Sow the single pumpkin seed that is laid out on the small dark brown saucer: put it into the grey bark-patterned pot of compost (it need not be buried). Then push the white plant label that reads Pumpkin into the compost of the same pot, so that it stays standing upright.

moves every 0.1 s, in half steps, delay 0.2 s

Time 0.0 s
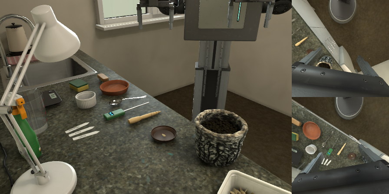C527 R507542482500600500598500480110e463471525 L588539459500600500598500481110e648454480

hold
R500504500 L500504500
R500518500e500518500 L500518500e500518500
R500534500e500536500 L500536500e500536500
R500550500e500548500 L500550500e500548498
R500556500e497550496 L500556500e499550494
R500550500e498548498 L500548500e499546496
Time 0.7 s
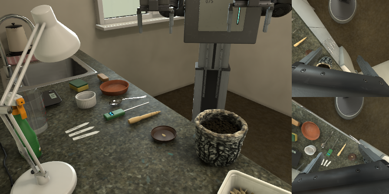C527 R507547482500600500598500480110e463474525 L588544459500600500598500481110e648458480

R500544500e500544500 L500542500e500542500
R500540502e500542502 L500540502e500542502
R500538502e502542502 L502540502e501542504
R502526500e503534504 L500528500e501536508
R502512500
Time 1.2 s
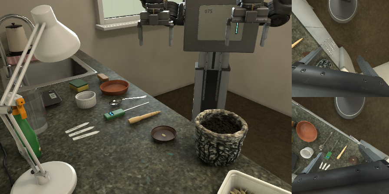C527 R507559482500600500598500480110e463486525 L588556459500600500598500481110e648469479

R500502500 L500502500
hold
hold
hold
R501502496498500500460
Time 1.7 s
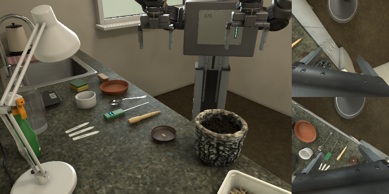C527 R507562482500600500598500480110e463491525 L588559459500600500598500481110e648474480

R506512477492494501460e510490498
R514522455484486503460e521480494
R518532433478480504460e525486483
R521538419474476503460e519506470
R522540410474472501460e511522461
R523542404473470499465e506536454
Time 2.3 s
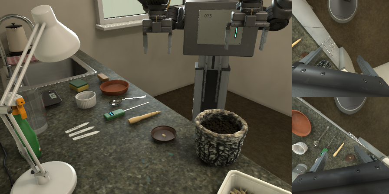C527 R509566474499600491599500488076e467488523 L588559459500600500598500481110e648474480

R522542402475470499500e503546451
R524542400479468498500
R523540398487468498500
R519538399498468500500
R510536415513476504500
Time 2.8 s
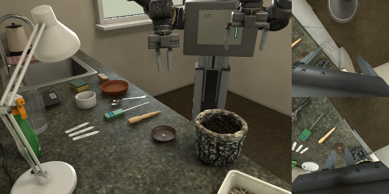C527 R515576450504596471599500514026e469497512 L588559459500600500598500481110e648474480

R503538430523484506500
R494552436522488508500
R486568436518486507500e579540434
R480572439516478507500e578552438
R479566445514474508500e580564438
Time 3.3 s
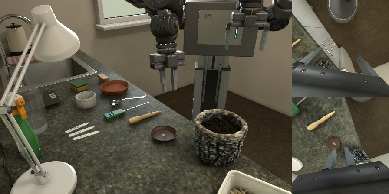C527 R517587429506598484594500533026e485505494 L588559459500600500598500481110e648474480

R486550458512476508500
R488536470511480506500
R492522481509484506500
R493514487505488505500
R497508493
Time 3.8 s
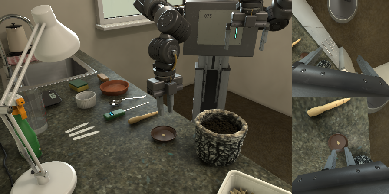C527 R513602416502600497586499551026e504518481 L588559459500600500598500481110e648474480

R497502496500498502500
R498500500
hold
hold
R498518500
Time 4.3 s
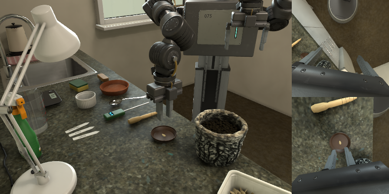C527 R512604415500600500583500556026e511522478 L588559459500600500598500481110e648474480

R496540501e491536494
R494558501e490550492
R494562501
R496554501
R500542502
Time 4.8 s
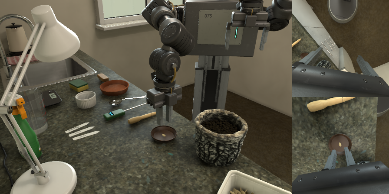C527 R511610415500600500583500555026e510528477 L588559459500600500598500481110e648474480

R500530502
R500524500
R500518500
R500516500
R500508500
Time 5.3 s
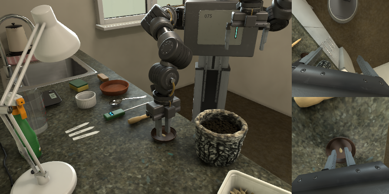C527 R511621415500600500583500555026e509535476 L588559459500600500598500481110e648474480

R500504500
hold
hold
R500504500500500500481
hold
hold
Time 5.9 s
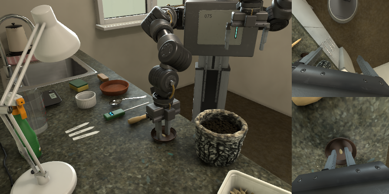C527 R511622415500600500583500555026e509536476 L588559459500600500598500481110e648474480

hold
hold
hold
R500504500500500500497
hold
hold
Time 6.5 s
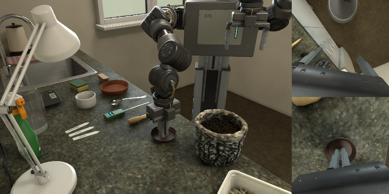C527 R511622415500600500583500555008e509536476 L588559459500600500598500481110e648474480

R500484498
R500458498
R505426495496504499500
R513404493493510495500
R524394485488518492500
R534400477486524490500
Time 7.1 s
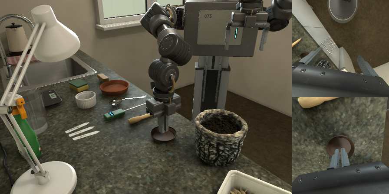C527 R511615414500600499584500555007e508531477 L588559459500600500598500481110e648474480

R545418471482528491500
R554434463480530492500
R561450458478532492500
R569462454476532492500e516486499
R578474449477530494500e535496493
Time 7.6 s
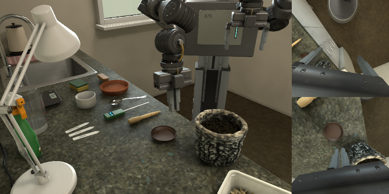C527 R521592408506599484593500536007e506518480 L588559459500600500598500481110e648474480

R583480444477530496500e557504489
R586490441479528498500
R583496444481524497500
R571500454485518499500
R552500464488512500500
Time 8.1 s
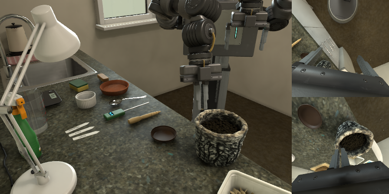C527 R540585395503593464600500509007e519518478 L588559459500600500598500481110e648474480

R528500478
R509502492496502501500
hold
hold
hold
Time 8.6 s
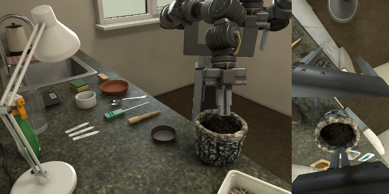C527 R552585387499590457600500499007e535523477 L588559459500600500598500481110e648474480

R502524500
R504550499
R502560500
R498554500
R498542500
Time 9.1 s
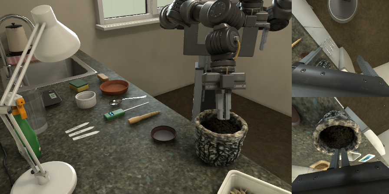C527 R552590387499590456600500499007e533526476 L588559459500600500598500481110e648474480

R500528502
R502514502
hold
hold
R500500500
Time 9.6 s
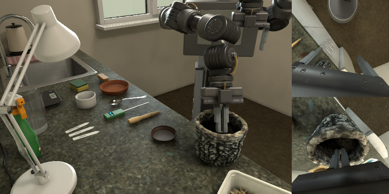C527 R552600387499590456600500499007e531531475 L588559459500600500598500481110e648474480

hold
hold
R500500500500500500515
hold
hold
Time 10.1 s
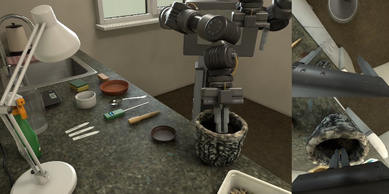C527 R552600387499590456600500499007e531531475 L588559459500600500598500481110e648474480

hold
hold
hold
hold
hold
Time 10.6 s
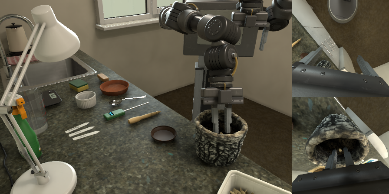C527 R552600387499590456600500499022e531531475 L588559459500600500598500481110e648474480

R500468500
R496440503
R475430507494492499500e439444512
R448444514485484499500
R426462518475486499500
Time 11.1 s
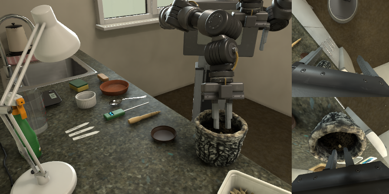C527 R552594387499590456600500499022e532528475 L588559459500600500598500481110e648474480

R422478519467494498500
R426488518463502497500
R434494519461508497500e380512543
R440500517463512497500e405516538
R440502517463516499500
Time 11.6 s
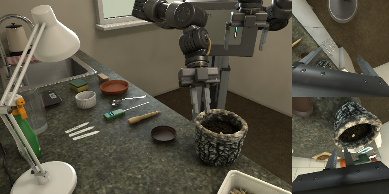C527 R535585391503578437600501506022e496521483 L587559459500600500598500481110e648474480

R436506516465518500500
R434510517468520502500
R434512517468524504500e461530520
R434512517470528504500e472530513
R432514517472530505500e481528510
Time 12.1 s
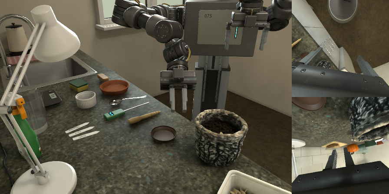C527 R519586395493554416600500492022e477527491 L588559459500600500598500481110e648474480

R426516518477532506500
R423520521481534506500e481558506
R419522522487536505500e478580510
R414526520493538503500e480596514
R414526520498538502500e485606519
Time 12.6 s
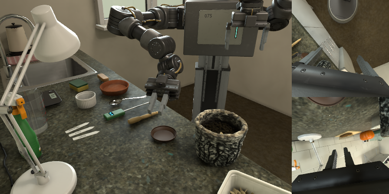C527 R501589400468534411594500466022e471537493 L588559459500600500598500481110e648474480

R413528523506540499500e493614518
R415526522511538494500e505604517
R419526522514534487500e511586514
R422526519515532485500e516576511
R428526518519530480500e523568504
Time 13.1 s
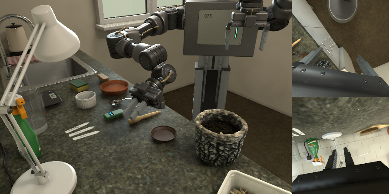C527 R479596405441535427578500437022e468562498 L588559459500600500598500481110e648474480

R432526517520526478500e527556501
R436524516519522474500e524540499
R439522514519520474500e523526494
R441520513519518472500e520512490
R441520513519516470500e516498489
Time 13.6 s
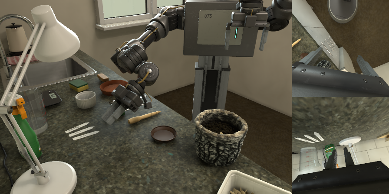C527 R461603410434557451560500420022e473578499 L588559459500600500598500481110e648474480

R443518511518514468500e510482486
R443520509518510468500e499458484
R442520507518508466500
R438520508518506466500
R438520504516504468500
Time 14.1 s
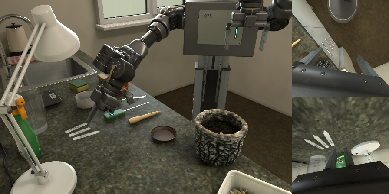C527 R446609413448580471549500413022e476576496 L588559459500600500598500481110e648474480

R440520503513502473500e504412477
R460528502507500484500e508458486
R482538501
R494532499
R498518498
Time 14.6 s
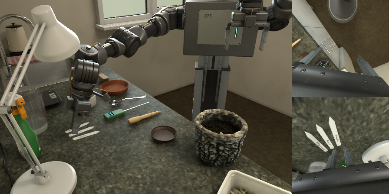C527 R431615414470594484546500411022e476556491 L588559459500600500598500481110e648474480

R500506498
R500504500500500500500
hold
hold
hold
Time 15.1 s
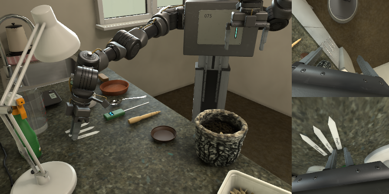C527 R431620414470594484546500411022e476559491 L588559459500600500598500481110e648474480

R502500500
R504502501
R504506501
R500510502
R500512500
R500512500
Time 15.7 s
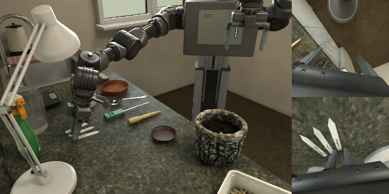C527 R431621414470594484546500411022e476559491 L588559459500600500598500481110e648474480

hold
hold
hold
R500504500500500500487
hold
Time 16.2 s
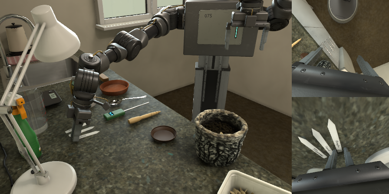C527 R431622414469594484546500411022e476560491 L588559459500600500598500481110e648474480

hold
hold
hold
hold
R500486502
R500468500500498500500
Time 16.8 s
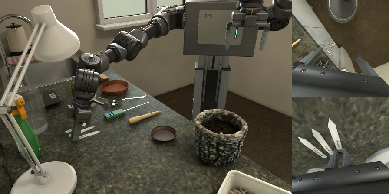C527 R431622414469594484546500411015e476560491 L588559459500600500598500481110e648474480

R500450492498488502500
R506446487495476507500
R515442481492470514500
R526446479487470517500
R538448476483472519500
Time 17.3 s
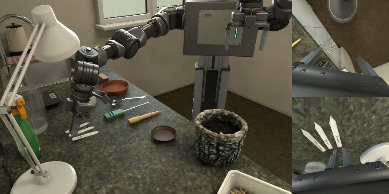C527 R432614412469593480554500416015e474558492 L588559459500600500598500481110e648474480

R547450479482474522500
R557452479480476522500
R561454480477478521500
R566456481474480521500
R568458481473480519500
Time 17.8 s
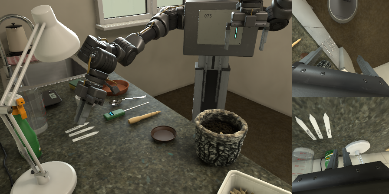C527 R442601407460582458573501431015e471569497 L588559459500600500598500481110e648474480

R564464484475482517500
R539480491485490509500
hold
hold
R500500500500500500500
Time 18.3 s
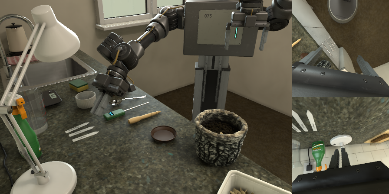C527 R457591403456565437582500443009e470579502 L588559459500600500598500481110e648474480

hold
hold
R483510507507508495515
R466522513516516489500
R454532517521520484500
R451536520523522481500
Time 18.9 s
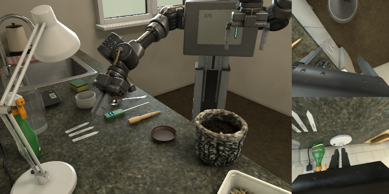C527 R456592403456566439581500441009e471579501 L588559459500600500598500481110e648474480

R451538520523524479500
R451540520522524477500
R451544521520524476500
R453548519520522476500
R456552516518520478500
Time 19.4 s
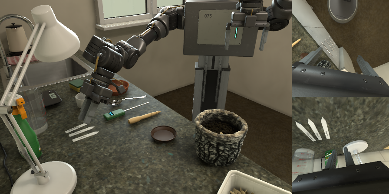C527 R443602408459583462568500427024e474570495 L588559459500600500598500481110e648474480

R462554515515518481500
R474552511511514484500
R483546505508508488500
R492530501e509502494
R496518501e502522502
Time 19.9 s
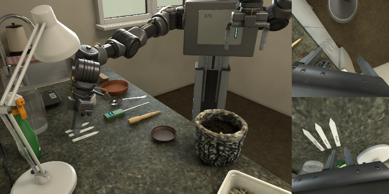C527 R433615412472594482555500416024e476556490 L588559459500600500598500481110e648474480

R496508499e499524504
R498504500e500518502
hold
R500500500
hold
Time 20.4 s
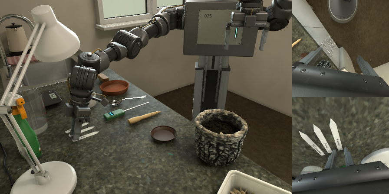C527 R432620413474595484554500416024e477559490 L588559459500600500598500481110e648474480

hold
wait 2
R500502502
R502508502
R500512500
R500512500
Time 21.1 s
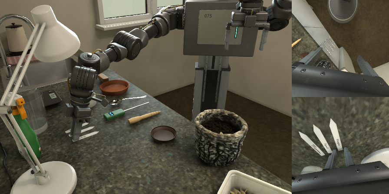C527 R432620413474595483554500416024e477559490 L588559459500600500598500481110e648474480

R500508500e500510502
R500506500e500512502
hold
hold
hold
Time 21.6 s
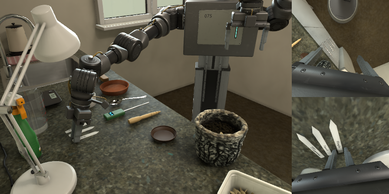C527 R432623413474595483554500416023e477561490 L588559459500600500598500481110e648474480

R500502500500502500485
hold
R500502500500500500500
hold
R500502500
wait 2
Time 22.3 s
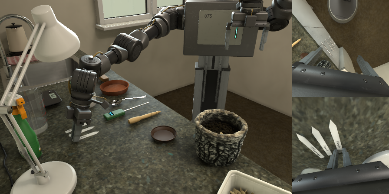C527 R432623413474595483553500415015e477562491 L588559459500600500598500481110e648474480

hold
R500484500
R502466498500498500500
R511450492495490507500
R524444487490482514500
R536444485485478519500
R544444484482476522500
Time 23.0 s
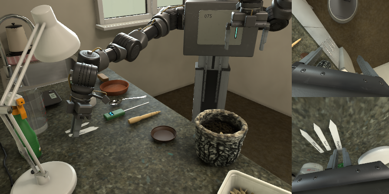C527 R433615411471594480557500418015e476562491 L588559459500600500598500481110e648474480

R552446484478478524500
R556448485476480525500
R562448484474482525500
R564450484474482525500
R568450485474480523500
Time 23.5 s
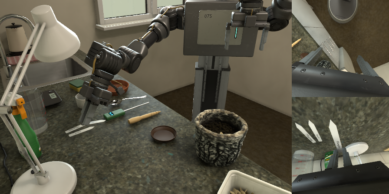C527 R446601407459581458571500430015e476577497 L588559459500600500598500481110e648474480

R570450485474480521500
R572450484471480520500
R574452484471478520500
R578452483471478520500
R580454483471476518500
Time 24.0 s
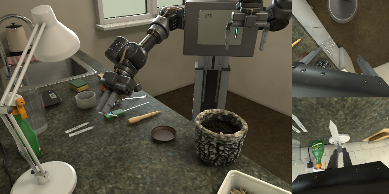C527 R463588404454559433582500443015e475587502 L588559459500600500598500481110e648474480

R582454482470476514500
R584454484470474514500
R586454484472474511500
R588454483472472511500e468436502
R592454482471472510500e482438491
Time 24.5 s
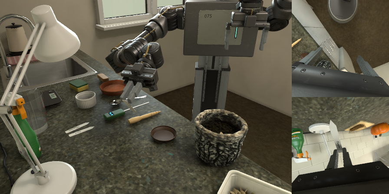C527 R484577399463533413592500461015e465580508 L588559459500600500598500481110e648474480

R596454482471472508500e498448480
R602456481471474506500e516464468
R608456481469474506500
R613462485471478506500
R615466486472482503500
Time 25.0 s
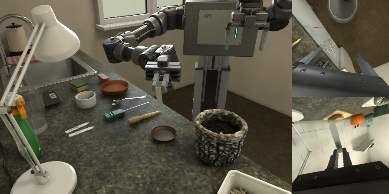C527 R509566395483508402599499483015e462567504 L588559459500600500598500481110e648474480

R618476490476492503500e586506437
R615486494476502503500e611510428
R606498500478516502500e642518424
R595510506482528501500e673542435
R576514512486532503500e676578464
